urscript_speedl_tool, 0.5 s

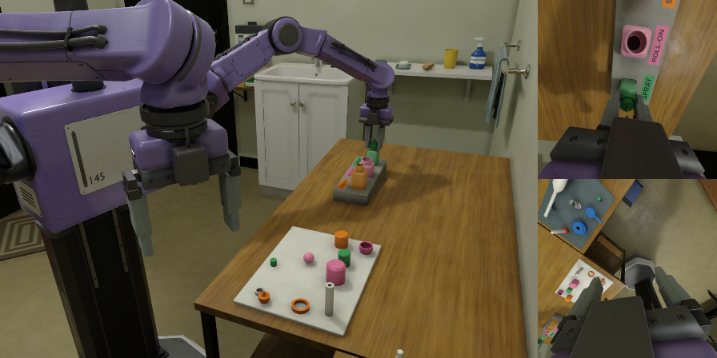R -102 266 432, 0 100 0, -89 0 -46, 94. L 316 492 1278, 0 100 0, -89 0 46, 27. Base. Camera 595, -1 43 90, 100 3 0

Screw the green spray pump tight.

speedl(in_tool([0.000, 0.000, 0.000, 0.00, 0.00, 0.00]), a=5) # right
rq_move(0) # right
speedl(in_tool([0.000, 0.000, 0.000, 0.01, -0.01, -1.07]), a=5) # left
rq_move(141) # left
set_base([0.000, 0.000, 0.000])
